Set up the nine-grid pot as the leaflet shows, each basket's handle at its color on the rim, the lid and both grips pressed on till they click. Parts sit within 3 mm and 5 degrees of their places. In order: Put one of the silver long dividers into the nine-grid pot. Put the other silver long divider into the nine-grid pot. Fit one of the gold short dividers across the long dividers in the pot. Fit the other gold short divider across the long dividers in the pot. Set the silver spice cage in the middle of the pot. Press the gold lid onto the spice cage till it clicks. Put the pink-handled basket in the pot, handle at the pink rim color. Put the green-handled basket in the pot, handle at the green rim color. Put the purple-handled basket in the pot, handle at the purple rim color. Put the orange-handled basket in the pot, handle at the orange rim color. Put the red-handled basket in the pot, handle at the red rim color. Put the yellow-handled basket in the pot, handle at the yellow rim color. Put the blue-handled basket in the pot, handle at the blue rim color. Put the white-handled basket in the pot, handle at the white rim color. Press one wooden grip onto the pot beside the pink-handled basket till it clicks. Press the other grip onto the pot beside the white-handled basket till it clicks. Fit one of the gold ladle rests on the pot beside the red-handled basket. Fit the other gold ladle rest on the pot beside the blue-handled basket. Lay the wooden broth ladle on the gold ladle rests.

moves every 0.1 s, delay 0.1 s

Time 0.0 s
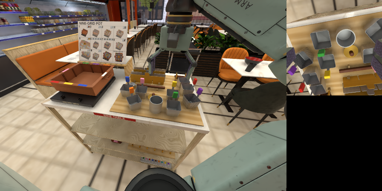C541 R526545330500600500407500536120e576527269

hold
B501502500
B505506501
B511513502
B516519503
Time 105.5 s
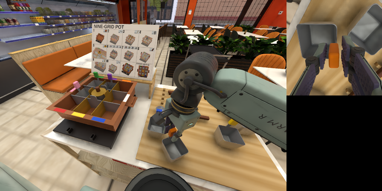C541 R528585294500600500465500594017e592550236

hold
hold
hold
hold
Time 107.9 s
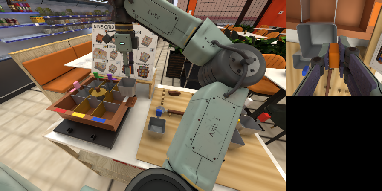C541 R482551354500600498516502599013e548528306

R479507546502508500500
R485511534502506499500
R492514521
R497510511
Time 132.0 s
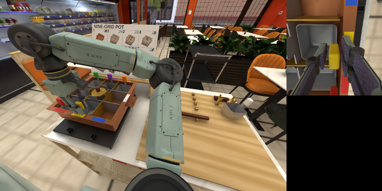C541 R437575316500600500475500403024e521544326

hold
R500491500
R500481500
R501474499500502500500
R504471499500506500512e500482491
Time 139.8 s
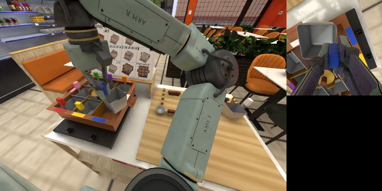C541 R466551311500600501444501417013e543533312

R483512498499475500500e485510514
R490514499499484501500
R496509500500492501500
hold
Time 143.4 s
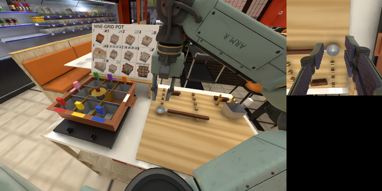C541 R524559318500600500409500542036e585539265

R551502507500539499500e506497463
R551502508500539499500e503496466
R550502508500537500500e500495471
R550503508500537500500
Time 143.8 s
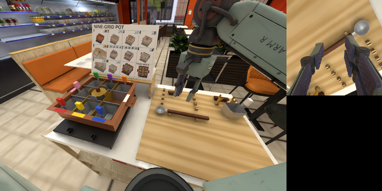C541 R547560321499600499448500586036e587537250

R550503507500538499500
R551502507500538498500e500499487
R551502508501538499500e503505494
R551503509501538499500e502503497
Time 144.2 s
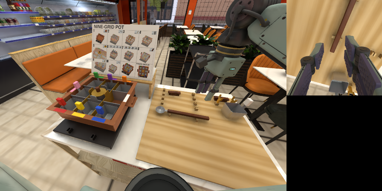C541 R569562324499600500504500600036e587537244

R551504508500538499500e501502501
R550503508500538499500e500501503
R551503508500539500500
R551503509500538499500e500500510
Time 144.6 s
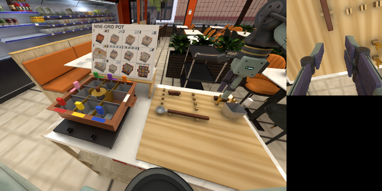C541 R592563327499600500559501581036e587537244

R551503509500538499500e501502514
R549504509500537499500
R551504509500539499500
R548504509500537499500
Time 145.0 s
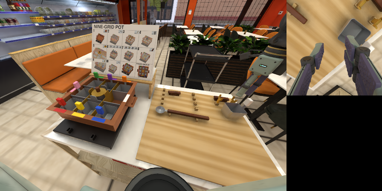C541 R615565330499600499594501534036e587538252

R545506509500534499500
R534508507500525498500
R523509505501517498500
R510505504501508499500
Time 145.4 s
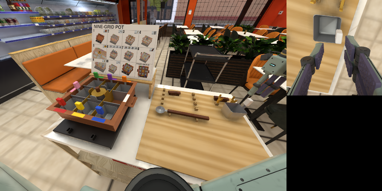C541 R630568332499600500600500494036e587540261

R502502503
hold
hold
hold
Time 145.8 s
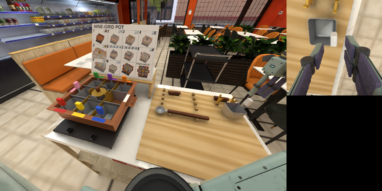C541 R631568333500600500600500492036e587540261

hold
R499508500500501500500
R499517500500502500500
R500523500500502500500
R500525500500502500500
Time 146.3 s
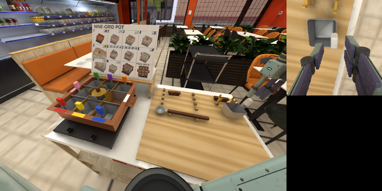C541 R631573333500600500600500490036e589543259

R500526500
R500523500
R500517500
R500511500
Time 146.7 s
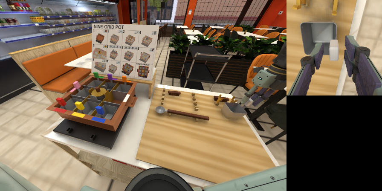C541 R631584333500600500599500489036e591547255

R500505500
R500502500
hold
R500500500500500500464
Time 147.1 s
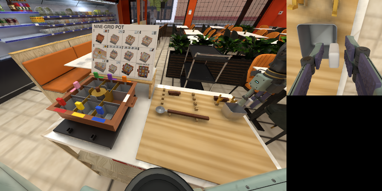C541 R631586333500600500599500489036e591547255

hold
hold
hold
hold
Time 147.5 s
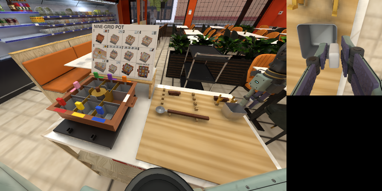C541 R631586333500600500599500489015e591547255

hold
hold
hold
hold
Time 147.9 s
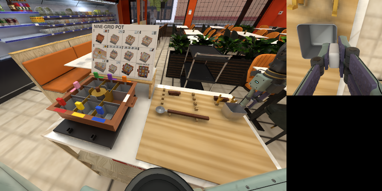C541 R631586333500600500599500489013e591547255

hold
R500490500
R498481500
R487476500
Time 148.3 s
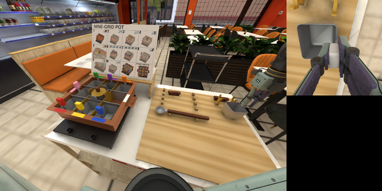C541 R631582333500600500599500489013e590546256

R475476499
R463481499499501500500
R454486499
R450489500500501501500
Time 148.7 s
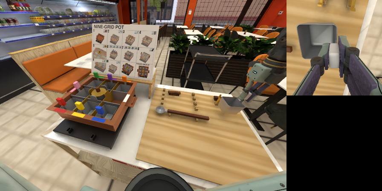C541 R615573333501600500599499488013e588540251

R449489501500502501500
R448489501
R449490502500501501500e499498500
R447490503500502501500e501502504
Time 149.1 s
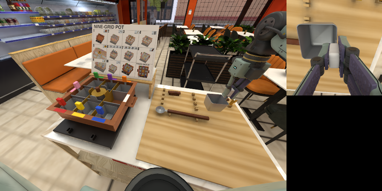C541 R593569333501600500599499486013e586536248

R448490503e497495505
R448490503500501501500e494491506
R448490503500501501500e498499512
R449490502500501501500e498499515
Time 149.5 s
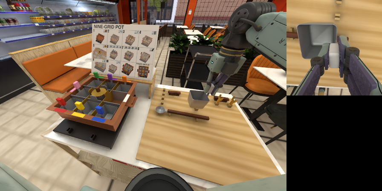C541 R570564334501600500599499483013e585534251

R449490503500502502500
R449490502e494494518
R449491502500501501500e495498523
R448491503e492495525
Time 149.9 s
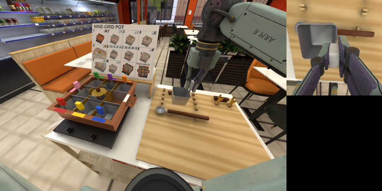C541 R548560335500600500598500481013e582532258

R448490503500501501500e491498530
R448490502500502501500e490498531
R449491502e488499534
R449491502500501501500e484496533
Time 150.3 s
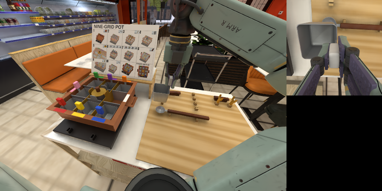C541 R525556336500600500598500479013e578530272

R449491503500501501500e482499536
R450491503500502501500e479497534
R450493502e476498535
R449494502500501500500e473496532
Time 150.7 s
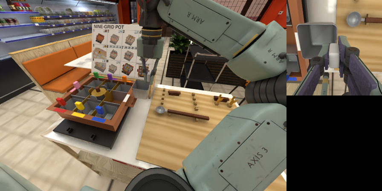C541 R502552337499600500597501477013e568529287

R448495502500501500500e469495531
R449499502500501500500e469497530
R452504501500501500500e469502531
R466511501e479510526
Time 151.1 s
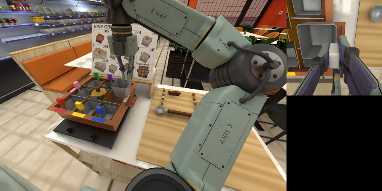C541 R480552338500600499597500475013e554527301

R481515501e490516521
R492510500e497512512
Re500504504
hold
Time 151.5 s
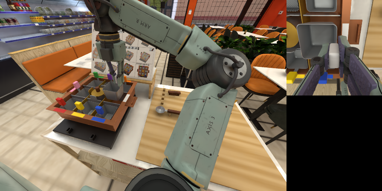C541 R474556338500600500597500475013e551532307

hold
hold
hold
R500510500
R500521500
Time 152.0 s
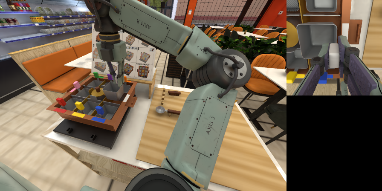C541 R475558338500600500597500475013e552532307

R500530501500501500500
R500534500
R500529500
R500520500
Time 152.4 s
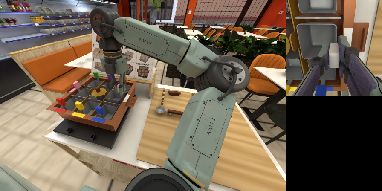C541 R474571338500600500597500475013e555537308

R500513500e503508503
R500508500501500500511e502507503
R500504500e500503501
hold
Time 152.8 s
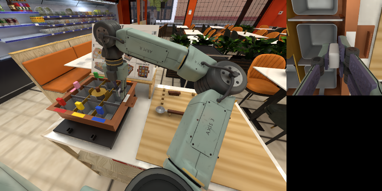C541 R474575338500600501597500475013e556540309

hold
hold
hold
hold
